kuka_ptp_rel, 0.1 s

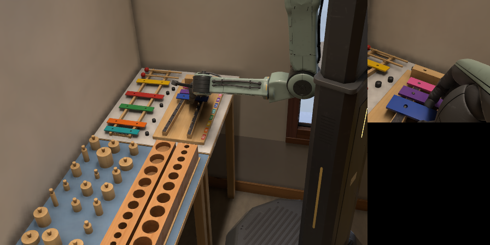R joints -22 -13 100 -53 -72 107, 498 -16 790, 41 -7 -91, 34 -91 23, 11, tips 20 36 148, 21 78 150, 8 54 76, -14 52 67. Torso joints 711. Base. Camera -510 1148 1814, 54 -59 -60, -77 -63 -8

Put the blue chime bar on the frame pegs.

PTP_REL {A1 0.01, A2 0.01, A3 -0.13, A4 -0.02, A5 0.08, A6 0.09}
GRIP(0.0)
SET_thumb({thumb_x -1.3, thumb_y -5.4, thumb_z 1.5})
SET_index({index_x -0.7, index_y 4.8, index_z 1.3})
